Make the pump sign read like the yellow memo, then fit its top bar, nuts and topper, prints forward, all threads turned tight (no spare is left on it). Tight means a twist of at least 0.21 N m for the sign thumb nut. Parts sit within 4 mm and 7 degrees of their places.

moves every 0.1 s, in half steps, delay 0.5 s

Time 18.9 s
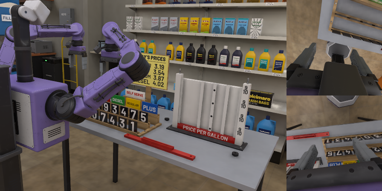C515 R464560552500600500414500551094e494532478 L403563633500600500586500449094e336516583

hold
R500498500 L500498500
R500490500e500490500 L500490500e500490500
R500480500e500480500 L500480500e500480500
R500466500e500466500 L500466500e500466500
R500456500e500456500 L500454500e500454500
R500444500e498446500 L500444500e500446500
R500434500e496438500 L500434500e502442498
R500432498e496436500 L500432500e502442498
R498432498e496438500 L500432500e502442498
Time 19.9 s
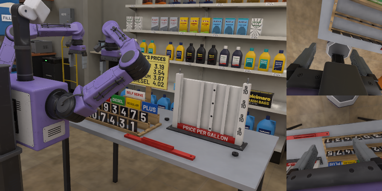C515 R464558552500600500414500551094e494530478 L403560633500600500586500449094e336514583

R500440498e500442500 L498440500e500442500
R500442500e500442500 L500444500e500442500
R500444500e500442500 L500444500e500442500
R500442500e500442500 L500442500e500442500
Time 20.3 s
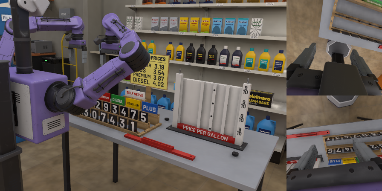C515 R464548552500600500414500551094e493521478 L403550633500600500586500449094e336505583

R500442500e500442500 L500442498e500442500
R500442500e500442500 L500442498e500442500
R500444500e500442500 L500444500e500442500
R500442500e500442500 L500442500e500442500
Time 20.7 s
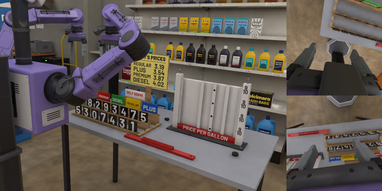C515 R464539552500600500414500551094e493511478 L403541633500600500586500449094e336496583

R500440500e500442500 L500440500e500442500
R500442500e500442500 L500442500e500442500
R500442500e500442500 L500442500e500442500
R500444500e500442500 L498444500e500442500
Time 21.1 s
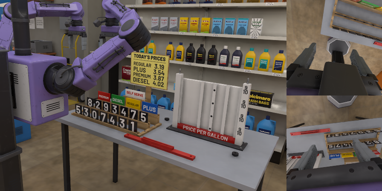C515 R464529552500600500414500551094e493502478 L403532633500600500586500449094e336487583

R500444500e500444500 L498444500e500442500
R500444500e500444500 L500444500e498444500
R498444500e500444500 L500444500e500444500
R500444500e500444500 L500444500e500444500
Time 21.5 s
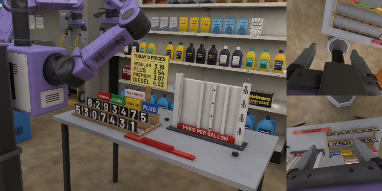C515 R464520552500600500414500551094e493493478 L403523633500600500586500449094e336478583

R500444500e500444500 L500444500e500444500
R500444500e500444500 L500444500e500444500
R500446500e502446500 L500446500e498444500
R500452500e504448500 L500452500e498444502
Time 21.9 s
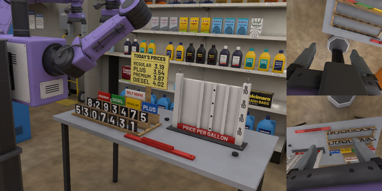C515 R464512552500600500414500551094e493484478 L403514633500600500586500449094e336469583

R500462500e506456499 L500460500e496450502
R500474500e504468500 L500472500e496464502
Re502484500
hold
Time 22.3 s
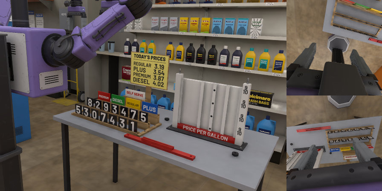C515 R464503552500600500414500551094e493475478 L403505633500600500586500449094e336460583

R500496500 L500498500
hold
hold
hold
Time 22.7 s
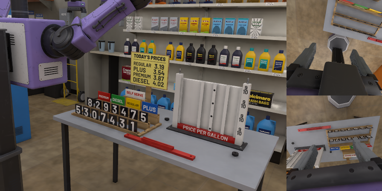C515 R464498552500600500414500551094e494470478 L403500633500600500586500449094e336454583

hold
B503500495
B509500483
B517499466
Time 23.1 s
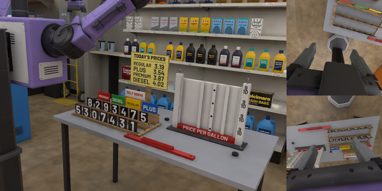C515 R464498552500600500414500551094e494470478 L403500633500600500586500449094e336454584

R506502501 L508502503 B525499451
B531498440
B535498432
L506500499 B538497426
B539497426
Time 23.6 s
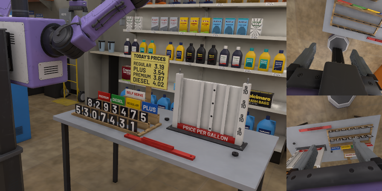C515 R467497550501600500416500555094e495469475 L410499634500600500584500445094e342454588

L500498496 B537498429
B533498436
B528498445
B522499458
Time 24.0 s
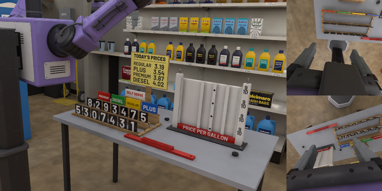C515 R488498541500600500430500572094e497470464 L451500636500600500569500428094e368454604

L494496499 B514499475
L490496501 B506500491
R492496503 L488498503 B502500506
B502500521
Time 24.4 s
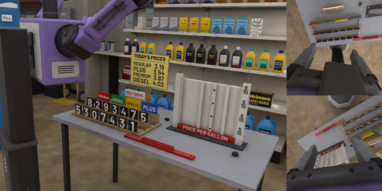C515 R501498532500600500443500582094e497470452 L480500631500600500557500418094e397454614

B505500536
R503502506 L501502506 B508500549
B511500560
L501502506 B512500569
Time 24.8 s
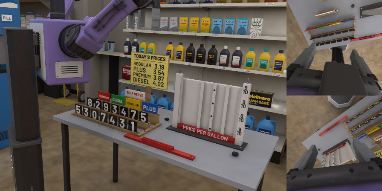C515 R505498530500600500446500584094e497470451 L487500630500600500554500416094e404454616

R498500504 B513500575
L494498501 B513501579
R494498501 B514501579
B513501577
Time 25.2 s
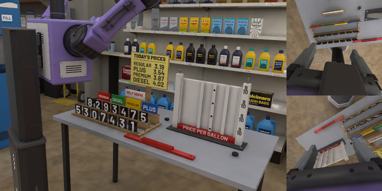C515 R505498545500600500436500577094e508469466 L474500642500600500564500423094e394454618

L500500500 B512500570
B511500563
B509500552
R500498496 L500498496 B507500540
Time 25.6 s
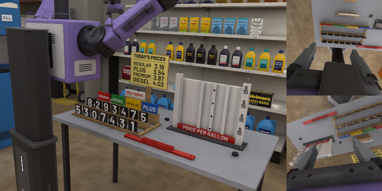C515 R501497572500600500421500561094e521469495 L449500659500600500579500439094e377454618

L502498496 B504500525
R503498494 L504498496
hold
L506498495
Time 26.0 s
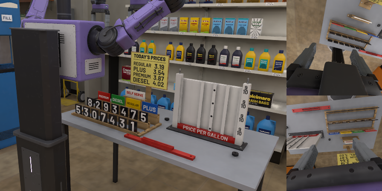C515 R493498593500600500411500545094e527469520 L427500669500600500589500454094e363454615

hold
hold
hold
hold
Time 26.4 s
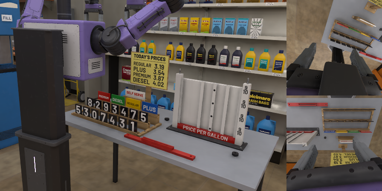C515 R491497597500600500409500541094e528469527 L421500671500600500591500459094e360454614

L500500500
hold
hold
hold
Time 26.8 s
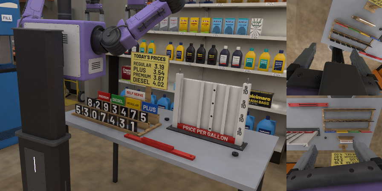C515 R491497597500600500409500541094e528469526 L422500671500600500591500458094e360454614

hold
R498484500500492500460
R498468502500484500460
R489456507500472500460
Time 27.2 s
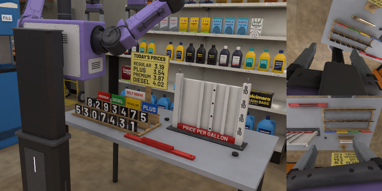C515 R491497596500600500409500541094e528469526 L422500671500600500591500458094e360454614

R478454518500464500467
R463458530500456500500
R450468541500452500500e473482557
R437492550500448500500e479494570
R427524555500448500500e484508582
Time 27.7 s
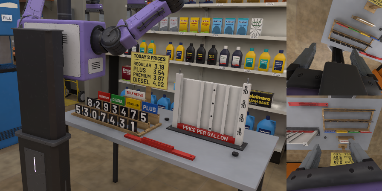C515 R491495597500600500407500537054e527468527 L422500671500600500591500458094e360454614

R421562558500450500500e492524587
R419590558500456500500e497538591
R421610556500460500500e501550588
R423622552502466502500e500556586
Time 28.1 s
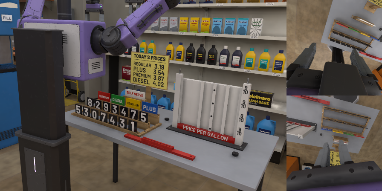C515 R485488601500600500401500515026e523464535 L422500671500600500591500458094e360454614

R426626549502468502500e498562585
R428630547502470502500e492566583
R430632545502470502500e486570582
R430632545502472502500e480574580
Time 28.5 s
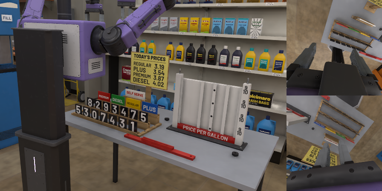C515 R473497610501600499401500488026e521469549 L422500671500600500591500458094e360454614

R430632545502470502500e472576581
R428630547502468500500e467578578
R428630547502466500500e459584576
R428630547502462500500e455586571
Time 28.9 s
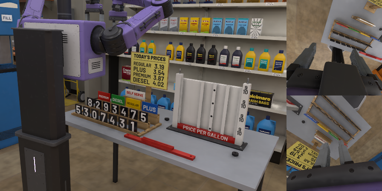C515 R460520619500600500405500469026e520478562 L422500671500600500591500458094e360454614

R430632547500460500500e450594565
R432632547500456502500e446598560
R440638542502458502500e449604549
R449642535502462502500e455600537
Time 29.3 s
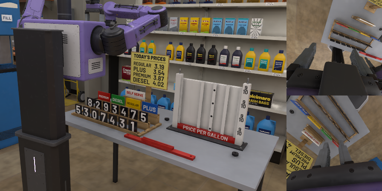C515 R451537625500600500411500455026e515490575 L422500671500600500591500458094e360454614

R462648526502468500500e460602524
R474652519502474500500e467600513
R485652512502480500500e474596505
R492652505502484500500e478592498
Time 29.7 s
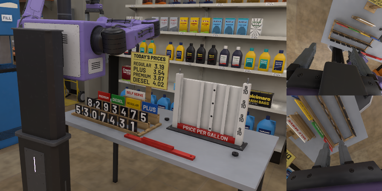C515 R440558633500600499423499437026e506505585 L422500671500600500591500458094e360454614

R498644500502488500500e483586492
R500632500502490500500e483576490
R502616500502492500500e483564490
R502600500502494500500e485552489
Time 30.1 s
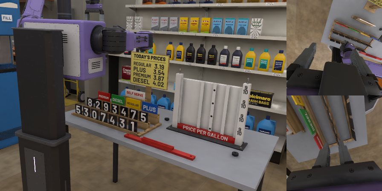C515 R433580637500600499435499424026e500521588 L422500671500600500591500458094e360453614

R502580498502496500500e485542491
R502562500
R502538500
hold
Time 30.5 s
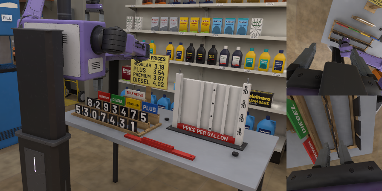C515 R433605638500600499441499419026e497533587 L422500671500600500591500458094e360454614

hold
hold
hold
R500500500500500500480
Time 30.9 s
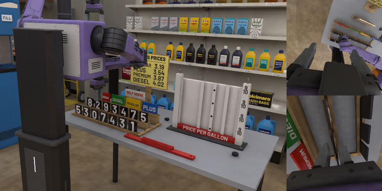C515 R433615637500600500442500418026e495539585 L422500671500600500591500458094e360453614

hold
hold
hold
R500498498
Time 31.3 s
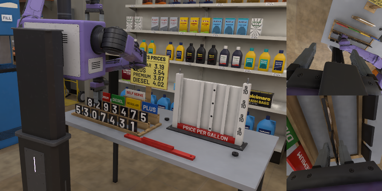C515 R433617637500600500443500418026e495539585 L422500671500600500591500458094e360453614

R500480498
R500458500
R500426500e517464506
R502400500e521452508
R514380495e534440503
R529370487e546430498
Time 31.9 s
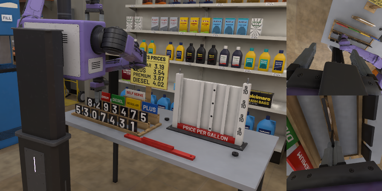C515 R433617637500600500443500418005e495539585 L422500671500600500591500458094e360453614

R556376474e568428481
R581388462e585436464
R604404454e597442446
R618416448e604450430
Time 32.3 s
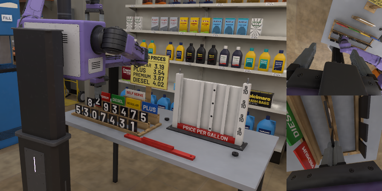C515 R433605637500600500442500418005e498532586 L422500671500600500591500458094e360454614

R625428444e602454418
R627436441e598460408
R629440441e589468401
R631442441e580472394
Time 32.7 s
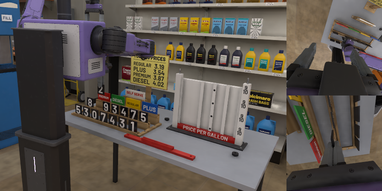C515 R441586634500600501443501418005e511522582 L422500671500600500591500458094e360454614

R631444441e573478388
R631444439e565476381
R631444439e555476380
R631444439e546482377
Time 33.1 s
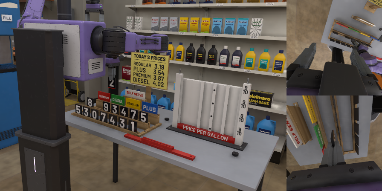C515 R461575625500600501443501418005e526515569 L422500671500600500591500458094e360454614

R631442441e535484382
R633442441e527490383
R633444441
R633444441
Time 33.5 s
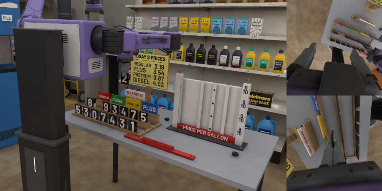C515 R481566616500600501443500418005e538512551 L422500671500600500591500458094e360454614

R631444439
R631444439
R631444439
R633446439
